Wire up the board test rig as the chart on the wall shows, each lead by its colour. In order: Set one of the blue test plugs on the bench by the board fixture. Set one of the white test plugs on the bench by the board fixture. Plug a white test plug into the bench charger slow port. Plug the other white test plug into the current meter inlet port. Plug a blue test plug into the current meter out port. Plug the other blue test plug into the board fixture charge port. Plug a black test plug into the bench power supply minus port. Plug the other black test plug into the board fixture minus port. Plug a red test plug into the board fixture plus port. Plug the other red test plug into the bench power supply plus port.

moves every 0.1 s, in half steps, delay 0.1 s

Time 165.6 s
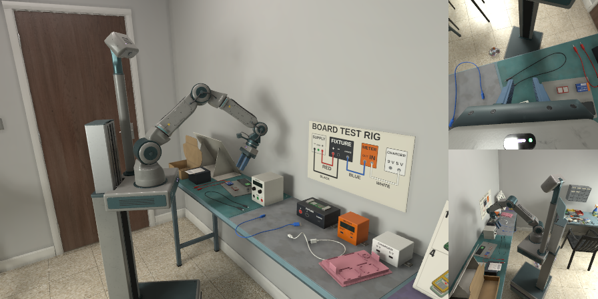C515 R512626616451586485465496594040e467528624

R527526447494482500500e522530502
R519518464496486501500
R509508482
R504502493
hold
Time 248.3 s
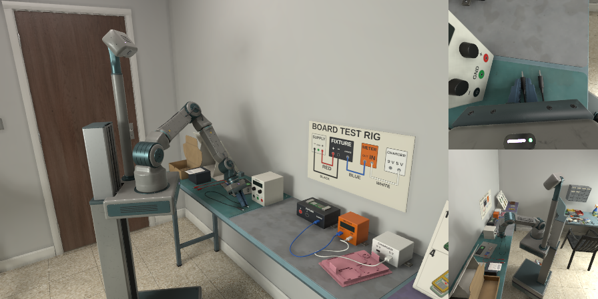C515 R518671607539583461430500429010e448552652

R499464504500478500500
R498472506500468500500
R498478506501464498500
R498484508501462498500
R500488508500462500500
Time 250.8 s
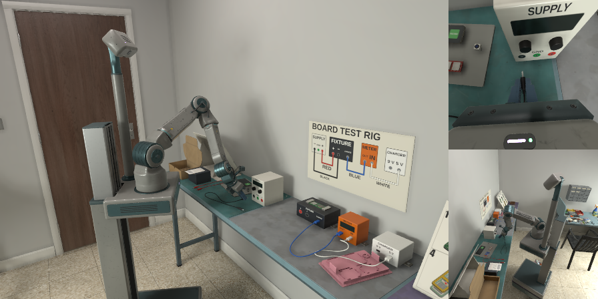C515 R518667618547583529552500415010e462544639

hold
hold
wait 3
R511500505
R520500510
R526500511
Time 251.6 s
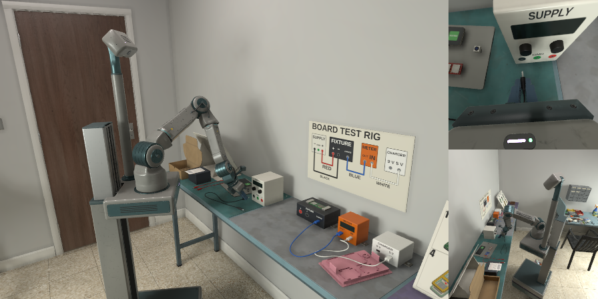C515 R519667619548583529552500415010e462544638

R526500511
R523500513
R520500512
R516500511
R516500511
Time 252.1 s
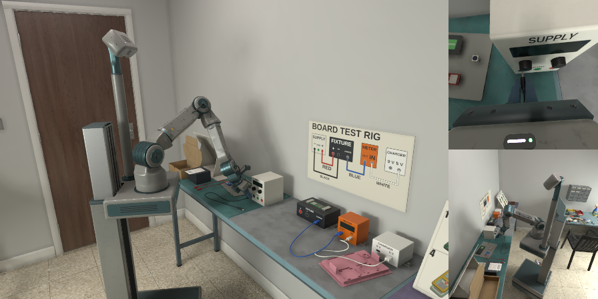C515 R525667622548583529552500414010e463545637

R518498511
R520500512
R521500512
R523500513
R523500513
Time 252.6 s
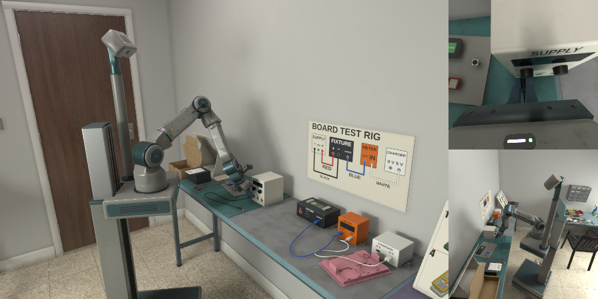C515 R528667624547584528552500415010e464544637

hold
hold
R506500502
R499498498
R497498497
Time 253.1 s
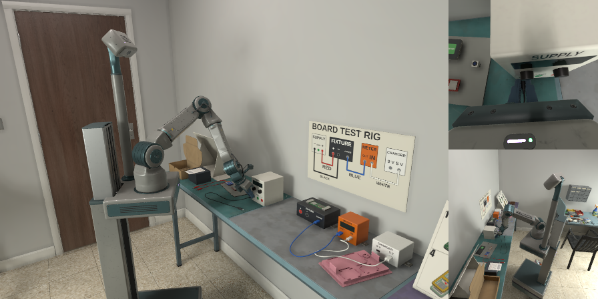C515 R528667624547584528552500415010e464544636

R497498497
hold
hold
R497498497500500500510
hold
hold
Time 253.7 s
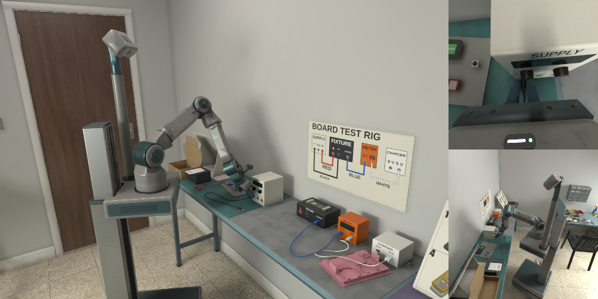C515 R528667623547583529552500415020e464545637

hold
hold
hold
R495480496
R490460493500502500500
R485450487500508500500
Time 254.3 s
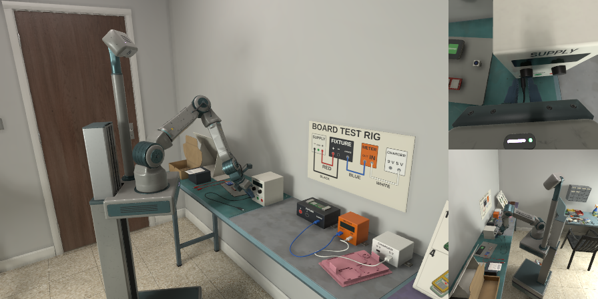C515 R527666623547583529552500415020e463543636

R484458483500514500500
R486476482500526500500
R487492480501536498500
R484502477501540498500
R484506475501540498500
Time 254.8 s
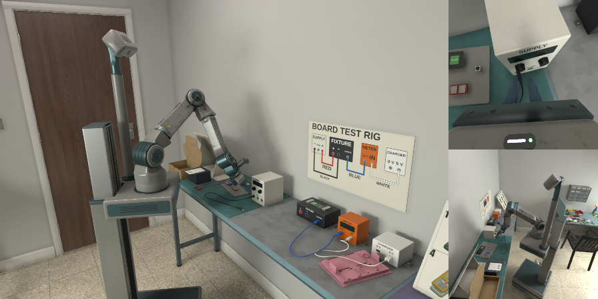C515 R523658618553583518533500405020e456535636

R486506475500540500500
R486504477500542500518
R484504477501542498500
R484504475499540498500
R484504475498540499500
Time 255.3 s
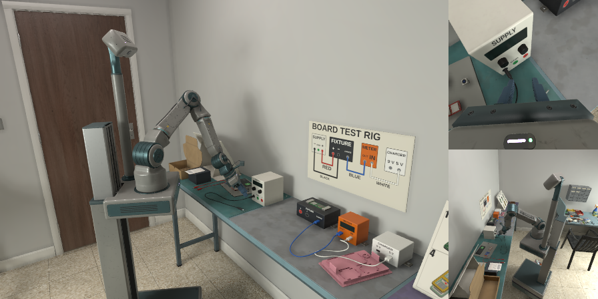C515 R519659612557582499497501400038e449537642

R484504477500540500500
R482504476501542498500
R482504476499542498500
R482504476498540499500
R482504476498540499500
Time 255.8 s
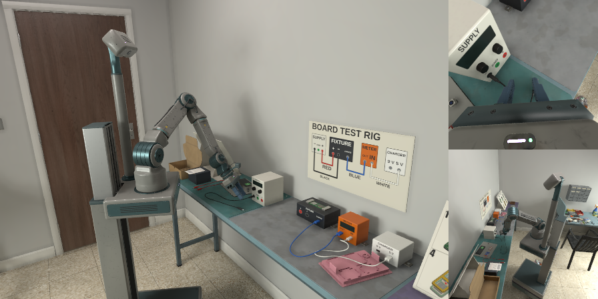C515 R515660606554581478461500408038e443540648

R482504476498540499500
R481506478498540499500
R483510481500534500500
R488516484500528500500
R492526492500516500500
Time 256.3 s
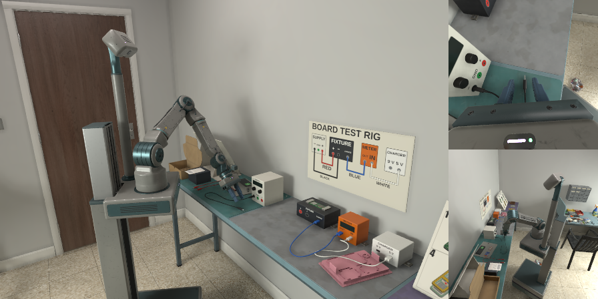C515 R510661601545581462435500424038e440544652

R497532497
R500522500
hold
R500500500
hold
hold
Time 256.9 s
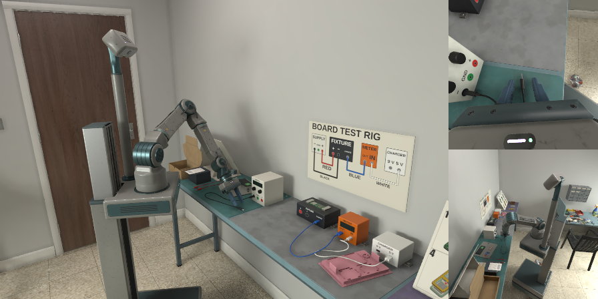C515 R509667600542581459430500429038e442549654

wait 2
R502512501500500500482
R504522501500502500500
R504526501
R502522501
R500520500
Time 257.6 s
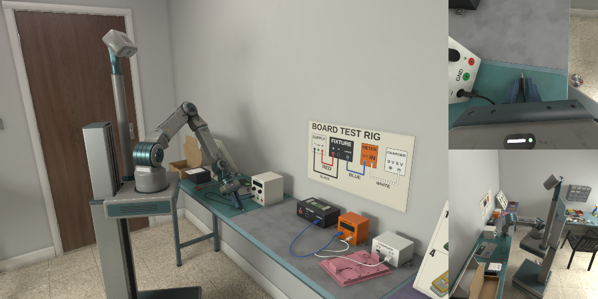C515 R510671600542581458429500429020e443552655

R500518500
R500512500
hold
R501504498
R501504498500500500481
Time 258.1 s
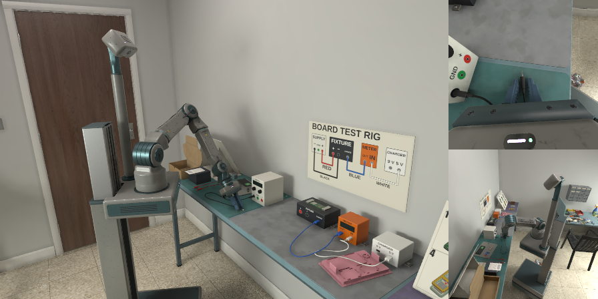C515 R510673600542580458429500430020e444555656

hold
hold
hold
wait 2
R502484499500498500500
R506468493500496500500
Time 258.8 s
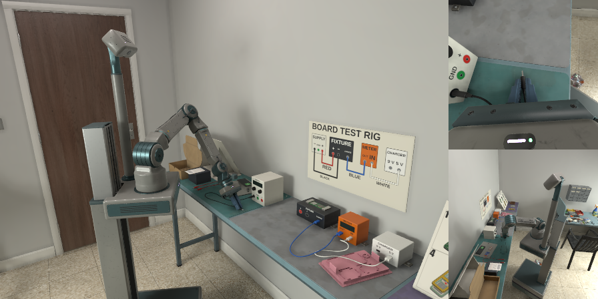C515 R510673600542580458429500430009e444555656

R517462469500488500500
R531470442500480500500
R546476419500472500500
R550480410500466500500e589474429
R553486409501464498500e596482419
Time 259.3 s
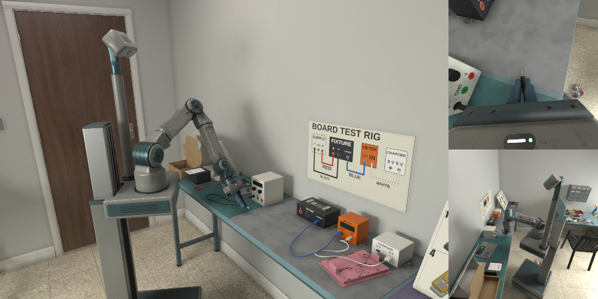C515 R516666590547580464439500421009e452548648

R556490412501462498500e593490412
R559494417501462498500e587498412
R560498421500462500500
R561500430500460500500
R562500441500460500500
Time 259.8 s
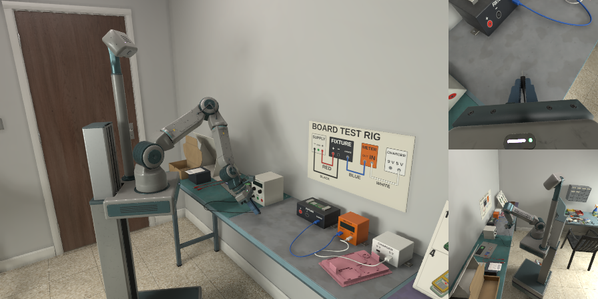C515 R531664566557581483472499404009e474545626

R562498451501460498500
R563500460502462499500
R565500468500462500500
R566500479500460500500
R567498490500460500500
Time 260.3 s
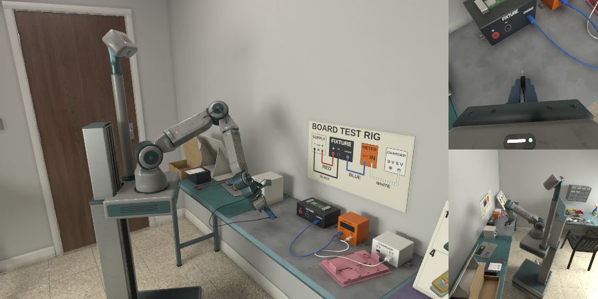C515 R546664555559581502503500400009e488549604

R569498497501462498500
R570500501501462498500
R571500507501462498500
R565500512500464500500
R560502515500468500500
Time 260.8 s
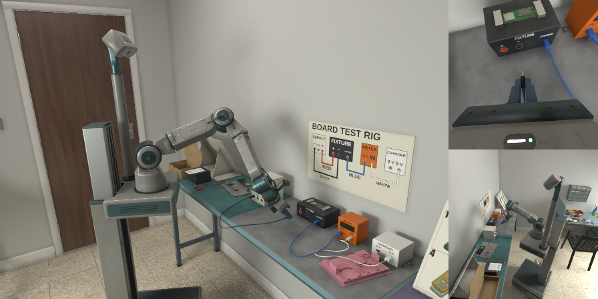C515 R566664555554580524541500409009e494555591

R548512516500478500500
R535522514502490499500
R527518516
R521508512
R514502508498500499500
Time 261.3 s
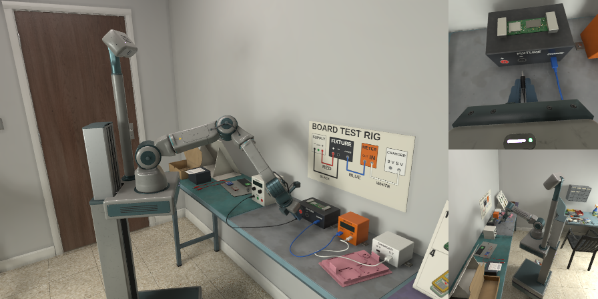C515 R576668559551580532552501415009e498564586

hold
R500500500
hold
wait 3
R509500505
R518500509
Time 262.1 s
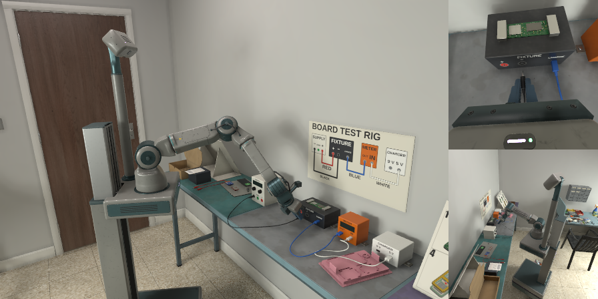C515 R577668559551580531552500415009e498565587

R520500510
R518498509
R516498511
R516498511
R518498511
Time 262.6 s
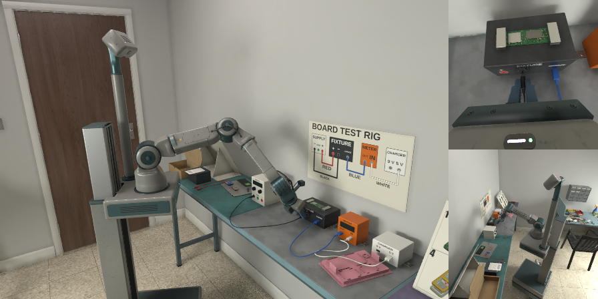C515 R581668562550581531552500415009e498567587

R520498512
R520500512
R521500512
R521500512
hold
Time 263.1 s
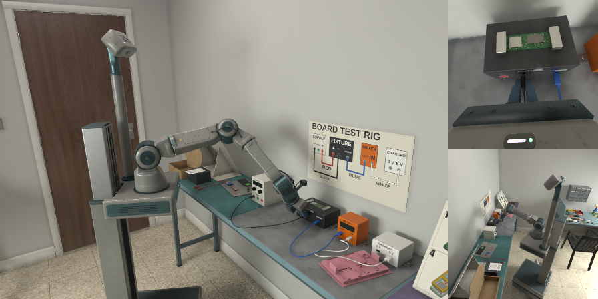C515 R583668563550581531553500415009e499569588

R514498508
hold
hold
R505498504
R499498498
R497498497
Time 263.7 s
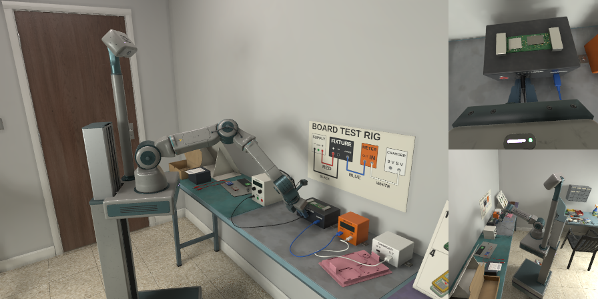C515 R584668563550581530552500415009e499568588

hold
hold
R497498497502500501511
hold
hold
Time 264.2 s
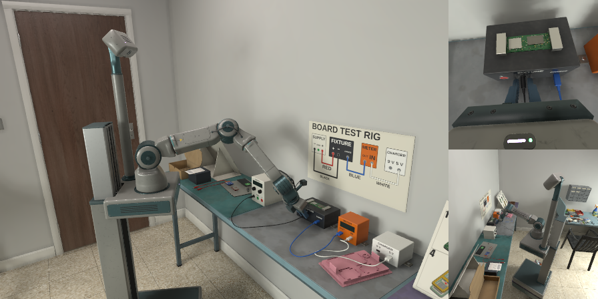C515 R584668563550581531552500415020e499568588

hold
hold
R499500502
hold
hold
hold
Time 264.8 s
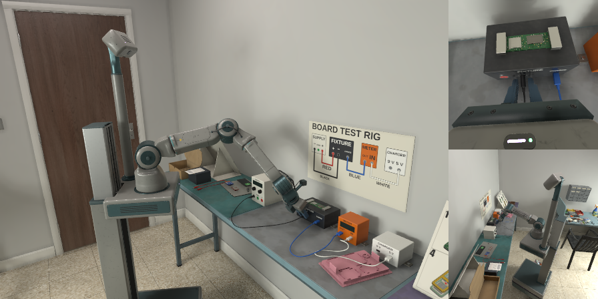C515 R584668563550580531552500415020e498568587

R495482496
R489462495e490472512
R477446500498508501500
R465446513497518503500
R448458535498534506500
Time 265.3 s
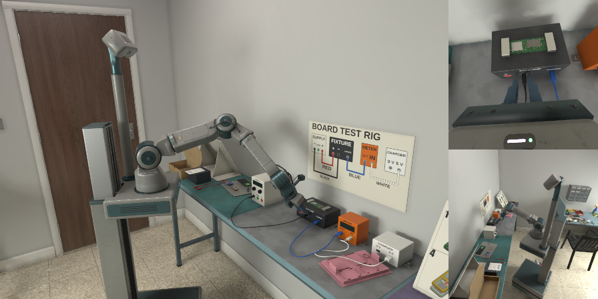C515 R580660563551581529549500413020e497562590

R433472552497546510500
R421486561497554512500
R415492559496556513500
R411498556499556512500e433452581
R410498554499556512500e433454568
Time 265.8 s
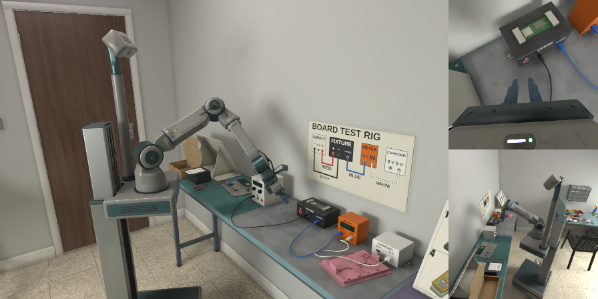C515 R564654574552585507513500401020e483545610

R406500554501556511500
R404500552501556511500
R422500542500546508500
R447498533501534504500
R459500528501526504500
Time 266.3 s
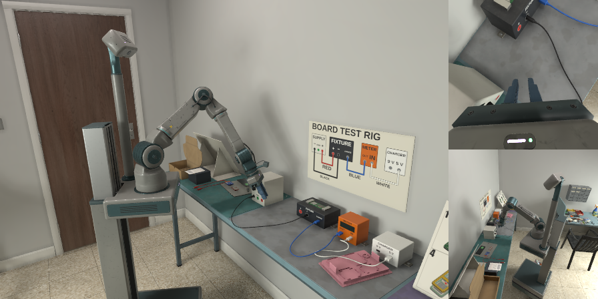C515 R542654588543589485466500406020e468532619

R456502529501526504500
R445502541501534504500
R436502550503546505500
R432500564503554505500
R432498572501556502514
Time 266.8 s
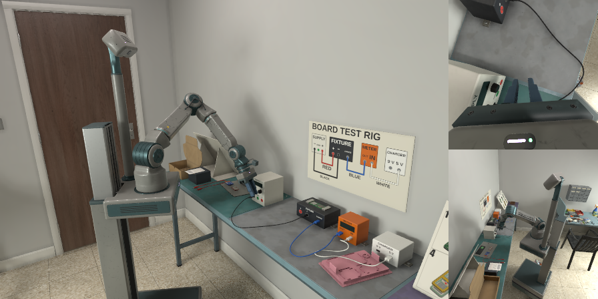C515 R527653599533591474437500422020e453540643

R433498575499558502500
R433500575499558502500
R435504577499558502500
R433506575499558502500
R430506572498558501500
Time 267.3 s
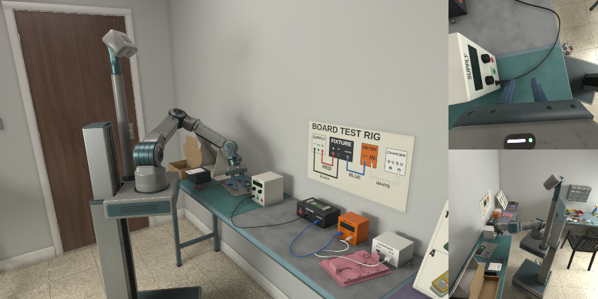C515 R510653619516591461407500463034e427561664

R424506572496558499500
R420504571496558501500
R418504570496558501500
R418504568495558503500
R418504570493558504500
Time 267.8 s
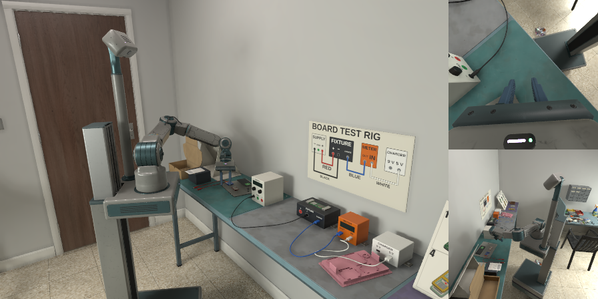C515 R490654637495589455401501513034e412572668

R418502570493556504500
R418500570493556504500
R418500570494558507500e487506501
R417500572493558509500e489508501
R419500573493556509500
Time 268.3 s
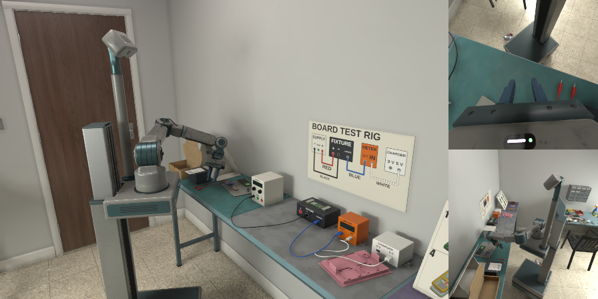C515 R469654655470585458419501559034e405575669

R419500575495556509500
R430508565497550510500
R446518551498538508500
R468534533498524506500
R483550516501514504500
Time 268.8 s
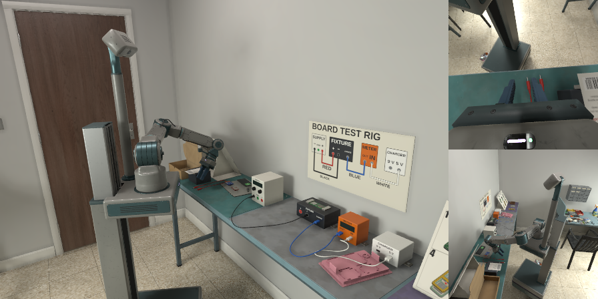C515 R452656671450581470449501586034e403575669

R495552505
R499544502
R500530500e499526502
Re496516501
hold
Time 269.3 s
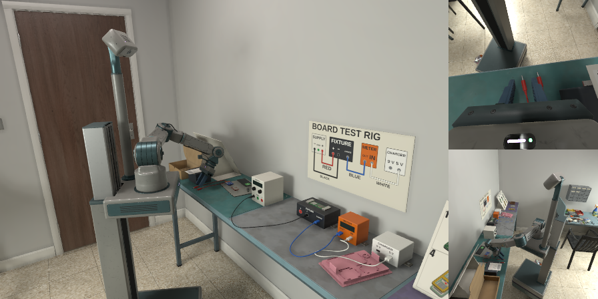C515 R451667672448581472453500588034e405582670

hold
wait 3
R501514502500496500488
R503530505500494500500
R501534504
R500528500
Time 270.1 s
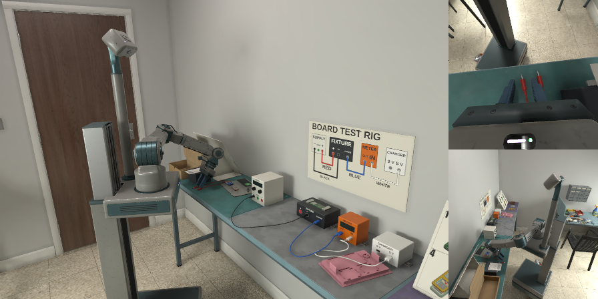C515 R451670673449581471451500587034e405584670

R500516500
R500506500
hold
R500502500500500500478
hold
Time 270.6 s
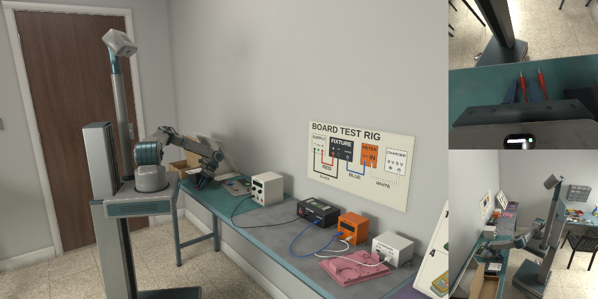C515 R451673673449581471450500587022e406587670

hold
hold
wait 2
R501482498
R504464493501498498500
R511456482502488499500
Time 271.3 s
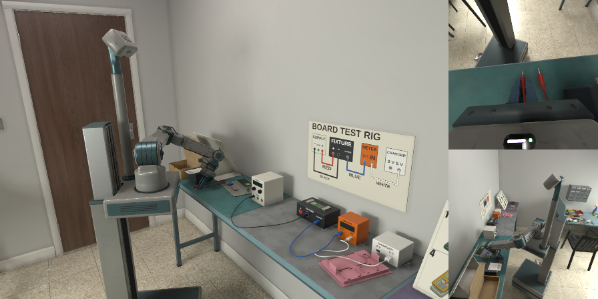C515 R452671673449581471450500587010e406586670

R520462472503474497500
R528472466503462497500
R530480461505454495500
R533486457505450495500
R535488458506448493500e469500498
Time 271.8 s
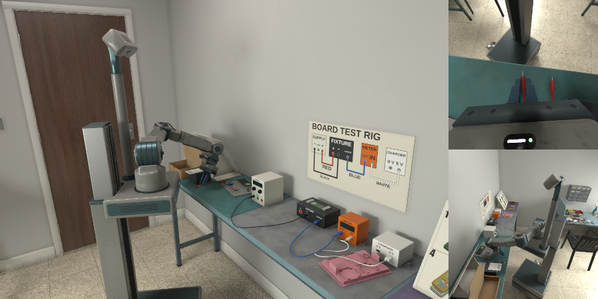C515 R457663665461583461427499569010e402581670

R537488456505448495500
R536490452505450495500
R539492451507450496500
R539494449507450496500
R542496447507450498500
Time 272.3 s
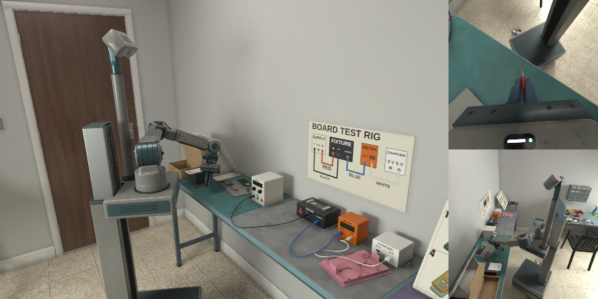C515 R467661653484587453405499530010e396579669

R542498445506448500500
R542498445506448500500
R542498445507450498500
R543498442507450498500e503478497
R545498438506448500500
